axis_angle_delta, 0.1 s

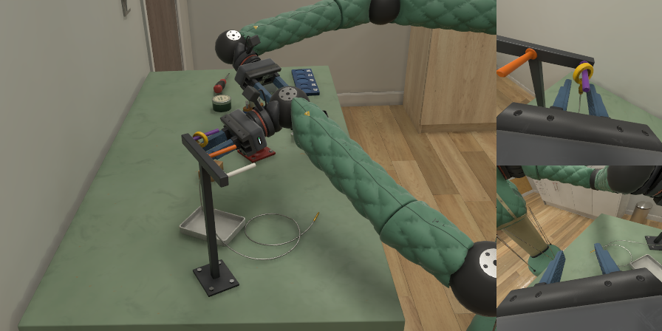R 845 129 246, -72 53 -44, 56 82 7, 56. L 952 445 257, 76 59 -26, 62 -79 0, 30. Camera 627 1338 775, 22 -84 -50, -97 -22 -5

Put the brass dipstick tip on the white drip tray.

right position: 0.0 0.0 0.0
left position: -0.5 -0.4 0.0; rotation: 0.67 -0.70 -0.24 0.1
